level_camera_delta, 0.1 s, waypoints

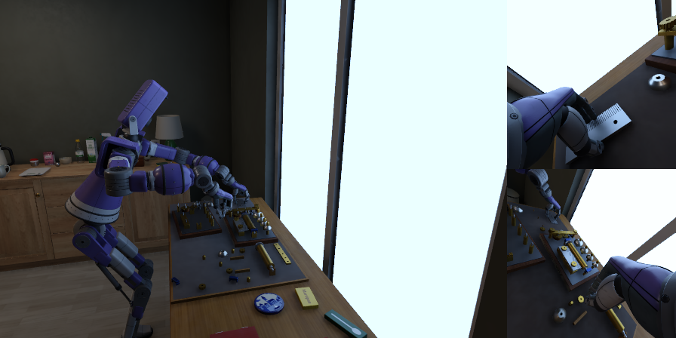R -132 543 1235, 0 100 0, 72 0 70, 0, tips 15 42 123, 17 54 126, 7 44 68, -10 41 60. L -75 720 1844, 4 100 1, -98 4 -20, 41, tips 15 -15 124, 24 -70 125, 6 -72 126, -10 -43 57. Base. Camera 748, 0 27 96, 100 0 0

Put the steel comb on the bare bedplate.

R500500500501499500500t501503500i500497499m500500501r500500501 L496478496500500501485t501485498i500506499m500509497r500501501 B500500500
